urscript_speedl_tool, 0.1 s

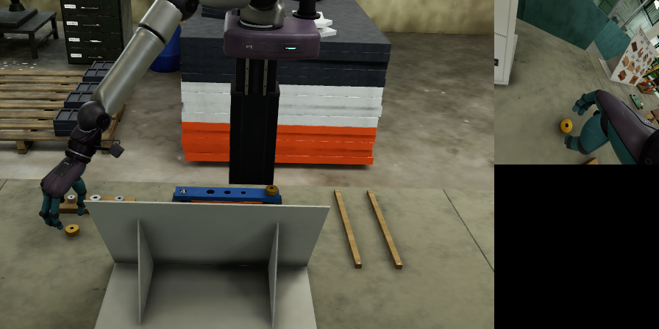R -385 723 1000, 0 100 0, -59 0 -80, 48, tips 14 15 124, 23 78 125, 6 78 125, -10 40 66, -22 39 59. Base. Camera 771, 2 49 87, 100 -4 0

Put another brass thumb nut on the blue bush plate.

speedl(in_tool([0.008, -0.009, 0.077, 0.00, 0.00, 0.00]), a=5)
rq_move(147)
set_thumb([0.000, 0.000, 0.000])
set_index([0.000, 0.000, 0.000])
set_middle([0.000, 0.000, 0.000])
set_ring([0.000, 0.000, 0.000])
set_little([0.000, 0.000, 0.000])
set_base([0.000, 0.000, 0.00])
